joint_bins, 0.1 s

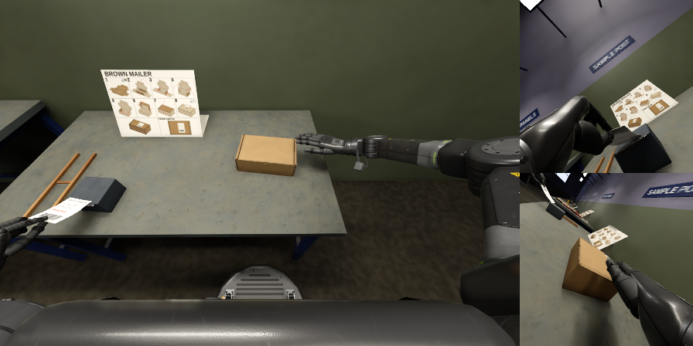R joints 85 43 -127 63 18 41 62, 571 -225 66, 20 39 -90, 41 80 44, 29, tips 56 104 74, 27 143 97, 4 153 102, -18 145 98, -39 121 87. L joints -38 34 53 80 -25 55 75, 262 624 137, 86 -6 -50, -50 4 -86, 0, tips 15 -40 123, 17 -50 125, 6 -45 63, -10 -42 56, -22 -42 51. Torso joints 314. Base. Head 0 52. Camera 78 1 616, 59 0 -80, 0 -100 0

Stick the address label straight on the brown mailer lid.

128 128 128 128 128 128 128 79 128 128 128 128 128 128 128 128 128 128 128 128 128 128 128 123 128 133 132 129 127 131 0 128 128 128 128 128 128 128 128 128 128 128 128 128 128 128 128 128 128 128 128 128
